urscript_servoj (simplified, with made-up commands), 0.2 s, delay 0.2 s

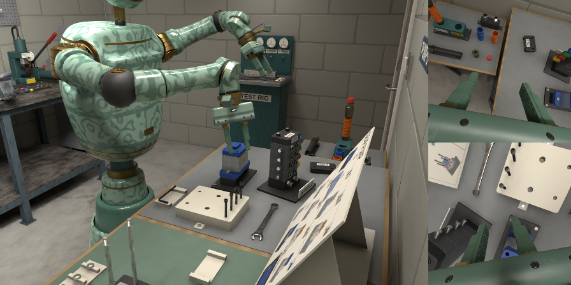R joints 90 28 -84 86 103 -112 -27, 581 -164 151, 27 -15 -95, -84 -53 -15, 37. L joints 132 57 -113 120 -125 83 40, 518 259 296, 58 -1 -82, 0 -100 1, 67. Torso joints 349. Base. Camera 908 -999 506, -41 84 -35, 90 43 0
right: servoj([1.5697, 0.4844, -1.4597, 1.5067, 1.7964, -1.9623, -0.4678])
right: rq_move(169)
left: servoj([2.3080, 1.0003, -1.9790, 2.0864, -2.1794, 1.4417, 0.7058])
left: rq_move(100)
set_torso([0.349])
set_base([0.000, 0.000, 0.0000])

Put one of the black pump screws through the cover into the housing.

right: servoj([1.5568, 0.4561, -1.4324, 1.0788, 1.9998, -1.9230, -0.1953])
left: servoj([2.3083, 1.0016, -1.9790, 2.0866, -2.1787, 1.4416, 0.7048])
set_base([0.000, 0.000, 0.0006])
